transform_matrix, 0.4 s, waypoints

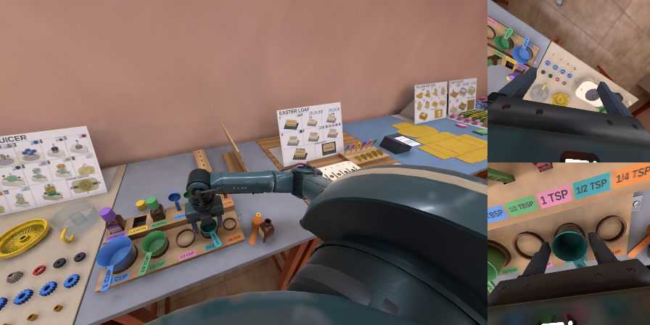R 415 -158 46, -1 2 -100, -35 -94 -2, 69. L 420 332 401, -1 0 -100, 0 100 0, 110. Base. Head -40 38. Camera 96 -55 568, 61 -50 -61, -64 -77 0
right matrix: 0.936 -0.352 -0.006 0.415 -0.352 -0.936 0.023 -0.158 -0.014 -0.020 -1.000 0.046; gripper: 0.069
left matrix: -1.000 0.001 -0.011 0.420 0.001 1.000 -0.003 0.332 0.011 -0.003 -1.000 0.401; gripper: 0.110
base: 0.000 0.000 0.000
head: -0.690 0.659

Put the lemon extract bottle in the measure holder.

right matrix: 0.936 -0.352 -0.012 0.413 -0.352 -0.936 0.017 -0.160 -0.017 -0.012 -1.000 0.071
head: -0.689 0.659
